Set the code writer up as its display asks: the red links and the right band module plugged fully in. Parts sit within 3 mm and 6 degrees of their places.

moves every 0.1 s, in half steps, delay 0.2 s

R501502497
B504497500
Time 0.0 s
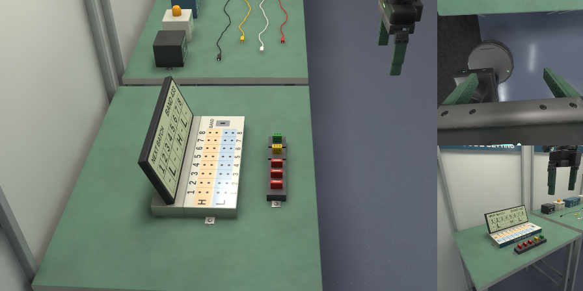C539 R576644487500600500505500600110e641588417

B514488500
B526477500
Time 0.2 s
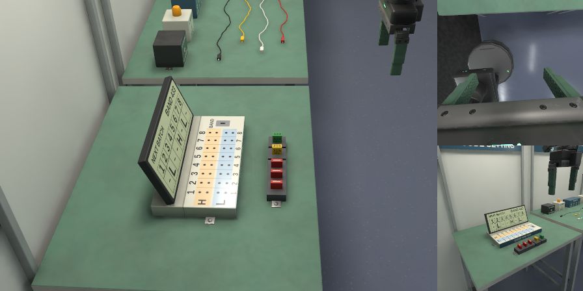C539 R576644487500600500505500600110e641588417

B535469500
B537468500
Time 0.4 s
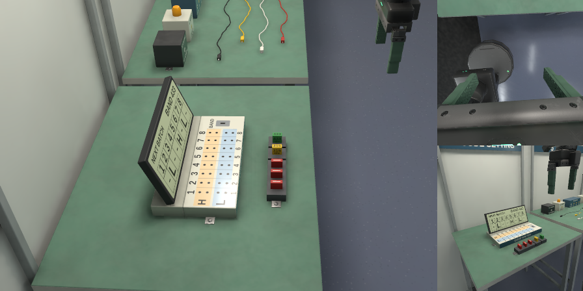C539 R572644492499600500505500600110e636588422

B532472500
B522482501
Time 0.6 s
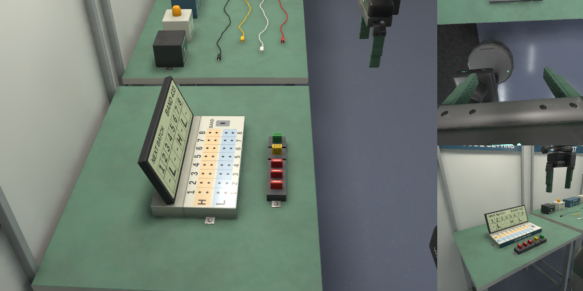C539 R564643498500600500505500600110e628588431

hold
hold
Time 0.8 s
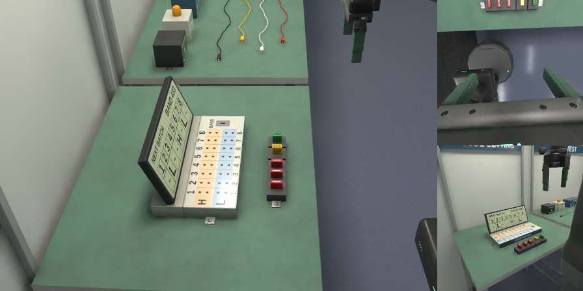C539 R557644504500600500505500600110e621588436

hold
hold
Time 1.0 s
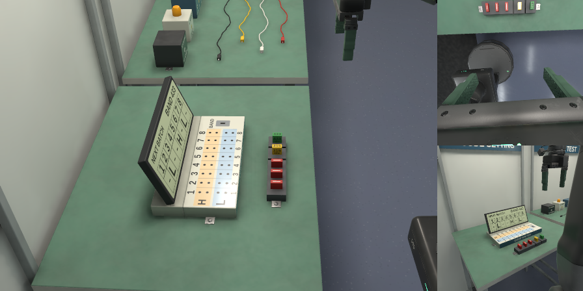C539 R556644504500600500505500600110e621588437

hold
hold
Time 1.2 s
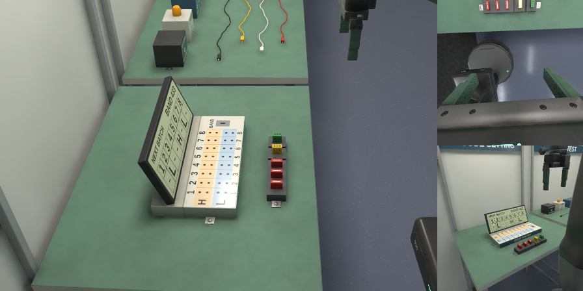C539 R558644504500600500505500600110e621588437

hold
R498502496500500500493
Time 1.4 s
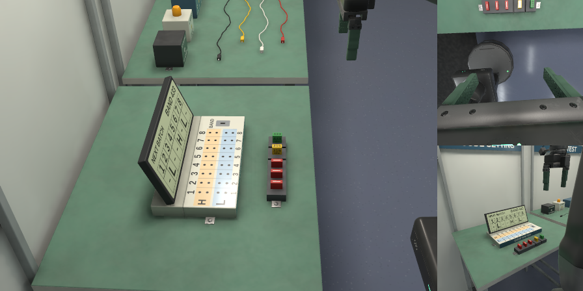C539 R558644504500600500505500600110e621588437

R489514492
R477530485500500500482
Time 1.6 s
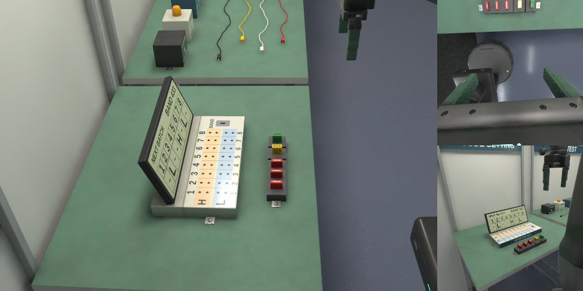C539 R558644504500600500505500600110e621588437

R464546478500502500500
R454558472500502500486
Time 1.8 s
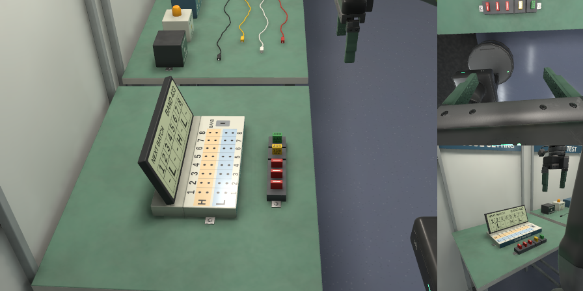C539 R555647503500600500505500600092e620588437

R448570468500502500500
R444578466500502500485
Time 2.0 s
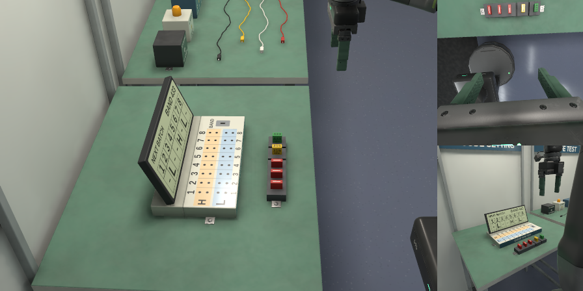C539 R552652501500600500506500600082e619589438

R442582467
R445582467501502502486
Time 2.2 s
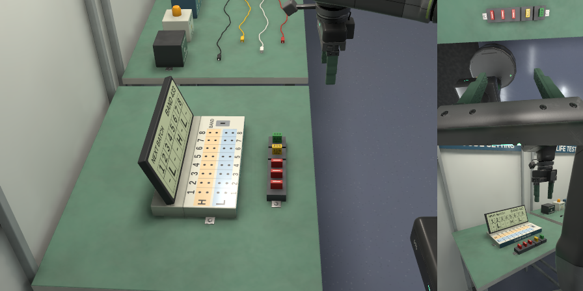C539 R546660498500600500507500600068e617589439

R448584468
R451586469500502500486
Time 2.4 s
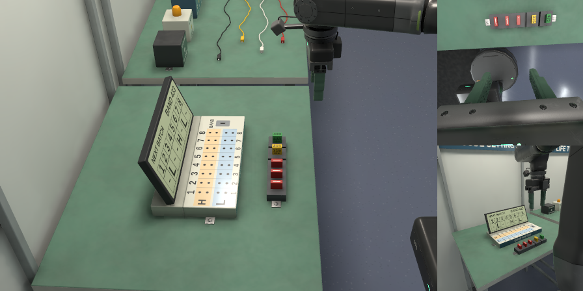C539 R540669494501600500507500600053e613589440

R451588471500504500500
R455590474501504502489
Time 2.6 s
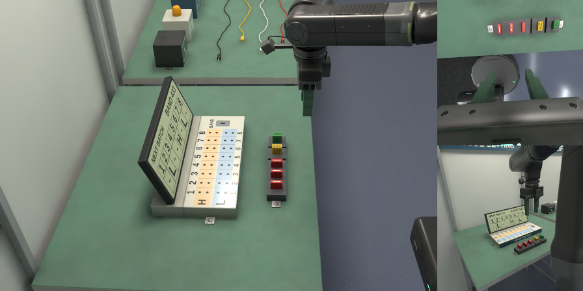C539 R533680490501600500508500600035e605591442

R459590476
R464592478
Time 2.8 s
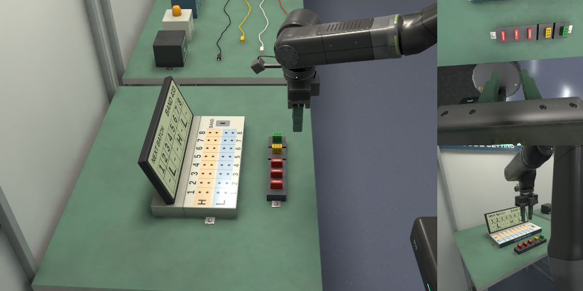C539 R528690488501600500510500600024e599592443

R470594481498502501500
R477590485
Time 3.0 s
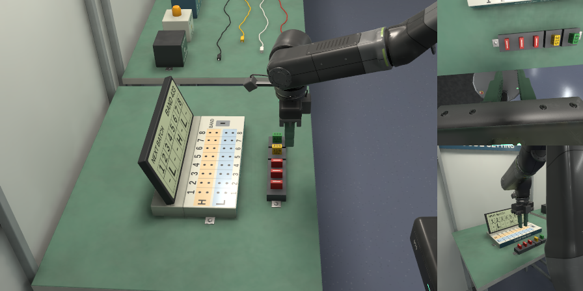C539 R525697486500600501510499600024e596593444

R486578489
R492564493
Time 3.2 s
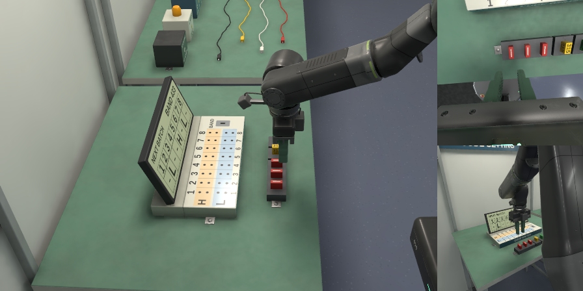C539 R521707484500600500511500599024e589595445

R498544496
R501528497
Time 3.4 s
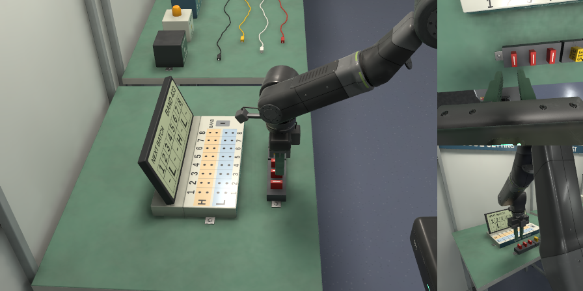C539 R520716483500600500511500599024e583598447

R502512499
hold
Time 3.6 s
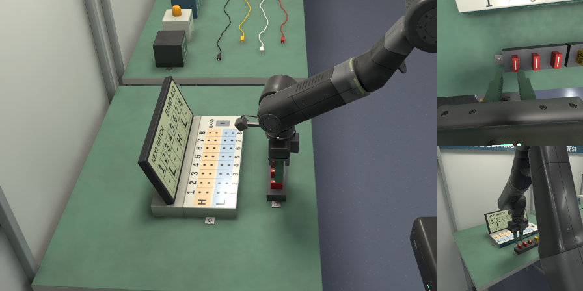C539 R520721483500600500511500599024e579600448

hold
hold
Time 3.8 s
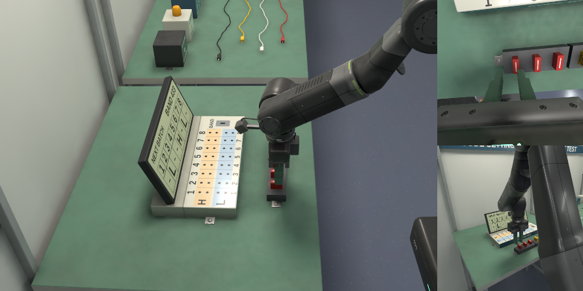C539 R520721483500600500511500599024e578600448

hold
hold
R503498496
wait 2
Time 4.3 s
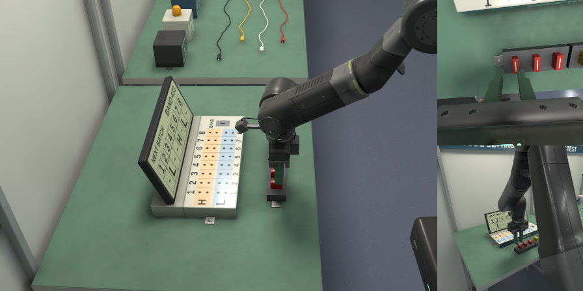C539 R520721483500600500511500599024e579600448

hold
R497510513
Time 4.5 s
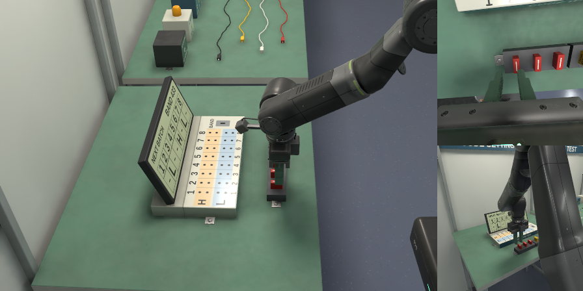C539 R520721483500600500511500599024e579600448

R493522522
R493532517
R498532505
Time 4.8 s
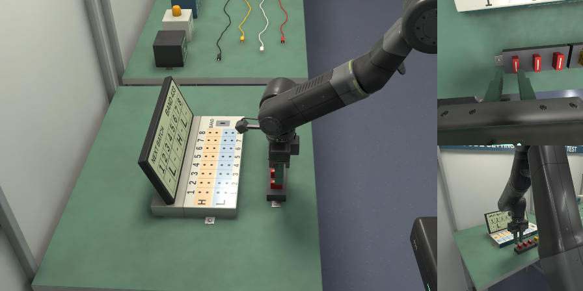C539 R519723484500600500511500599024e576601449

R502526499
R504520498502500499476
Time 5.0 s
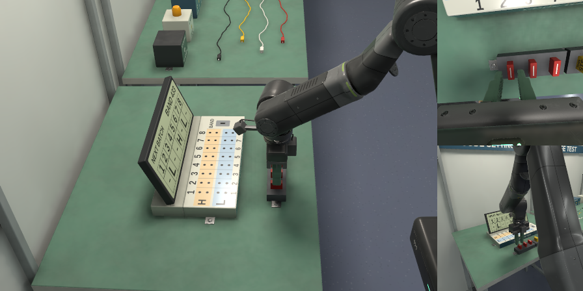C539 R518725486500600500511500599024e575602450

R502512499
R502506499
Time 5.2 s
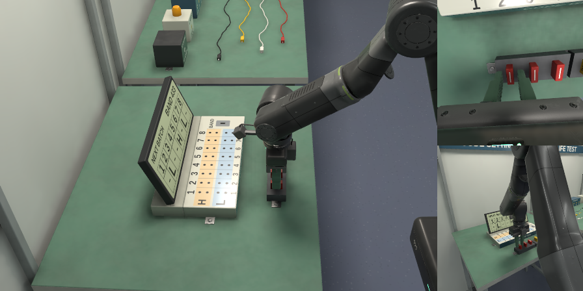C539 R518728486500600500511500599024e573604451

R502502499
hold
